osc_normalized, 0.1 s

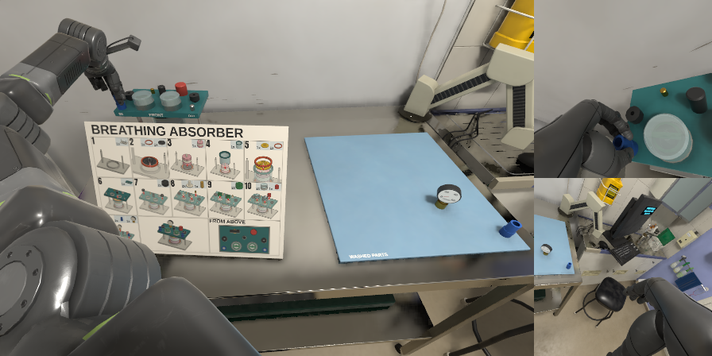R 362 -390 483, 0 0 -100, 100 0 0, 96, tips 15 -12 123, 21 106 124, 4 106 125, -13 107 122, -28 104 102. L 290 852 180, 2 3 -100, -32 -95 -3, 10, tips 14 -34 123, 24 -56 124, 5 -62 124, -10 -43 56, -22 -42 51. Base. Head 41 45. Camera 49 51 550, 53 47 -71, 66 -75 0

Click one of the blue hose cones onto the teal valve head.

[0.000, -0.003, -0.001, 0.000, 0.000, 0.000, -1.00, 0.000, 0.000, 0.000, 0.000, 0.000, 0.000, 0.000, 0.000, 0.000, 0.000, 0.000, 0.000, 0.000, 0.000, 0.000, 0.000, -0.003, -0.013, 0.000, 0.000, 0.000, 1.00, 0.000, 0.000, 0.000, 0.000, 0.000, 0.000, 0.000, 0.000, 0.000, 0.000, 0.000, 0.000, 0.000, 0.000, 0.000, 0.000, 0.000, 0.000, 0.000, 0.000]
